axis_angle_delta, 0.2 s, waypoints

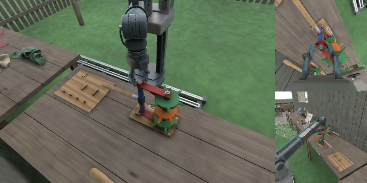R 759 402 1019, 0 0 -100, -83 56 0, 42. Base. Camera 1124 645 1465, -53 -38 -76, -51 86 -7

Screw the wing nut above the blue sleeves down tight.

position: 0.0 0.0 0.0; rotation: -0.01 0.00 -1.00 0.5; gripper: 5.5
base: 0.0 0.0 0.0
